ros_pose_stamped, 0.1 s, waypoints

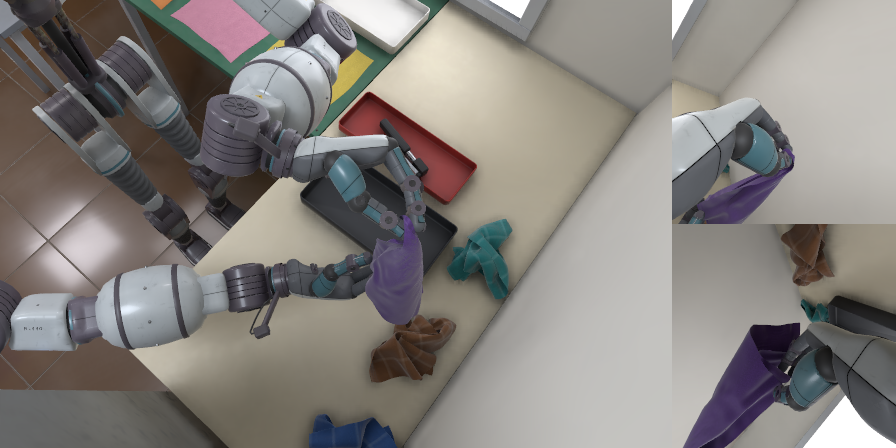R 700 44 258, 38 59 72, 57 46 -68, 26, tips 22 35 153, 30 81 154, 6 81 154. L 726 49 492, 94 -26 -20, -27 -96 0, 0, tips 21 -51 153, 30 -67 154, 7 -62 154. Base. Camera 784 -165 1047, -21 27 -94, 78 63 0
right_pose: {position: {x: 0.6996, y: 0.0435, z: 0.2584}, orientation: {x: -0.371, y: 0.062, z: -0.364, w: 0.852}}
right_gripper: {position: 0.0258}
right_thumb: {thumb_x: 0.0215, thumb_y: 0.0349, thumb_z: 0.1528}
right_index: {index_x: 0.0298, index_y: 0.0809, index_z: 0.1543}
right_middle: {middle_x: 0.0059, middle_y: 0.0812, middle_z: 0.1543}
left_pose: {position: {x: 0.7263, y: 0.0493, z: 0.4921}, orientation: {x: 0.768, y: -0.103, z: 0.626, w: 0.087}}
left_gripper: {position: 0.0000}
left_thumb: {thumb_x: 0.0212, thumb_y: -0.0507, thumb_z: 0.1525}
left_index: {index_x: 0.0303, index_y: -0.0668, index_z: 0.1544}
left_middle: {middle_x: 0.0065, middle_y: -0.0621, middle_z: 0.1536}
base: {forward: 0.0000, left: 0.0000, turn_left: 0.000}

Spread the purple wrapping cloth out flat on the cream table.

right_pose: {position: {x: 0.6995, y: 0.0435, z: 0.2580}, orientation: {x: -0.371, y: 0.062, z: -0.364, w: 0.852}}
right_gripper: {position: 0.0071}
right_thumb: {thumb_x: 0.0225, thumb_y: 0.0496, thumb_z: 0.1492}
right_index: {index_x: 0.0298, index_y: 0.0719, index_z: 0.1522}
right_middle: {middle_x: 0.0060, middle_y: 0.0765, middle_z: 0.1531}
left_pose: {position: {x: 0.7259, y: 0.0494, z: 0.4922}, orientation: {x: 0.768, y: -0.103, z: 0.626, w: 0.087}}
left_thumb: {thumb_x: 0.0233, thumb_y: -0.0648, thumb_z: 0.1472}
left_index: {index_x: 0.0288, index_y: -0.0561, index_z: 0.1502}
left_middle: {middle_x: 0.0060, middle_y: -0.0589, middle_z: 0.1522}
base: {forward: 0.0000, left: 0.0002, turn_left: 0.000}
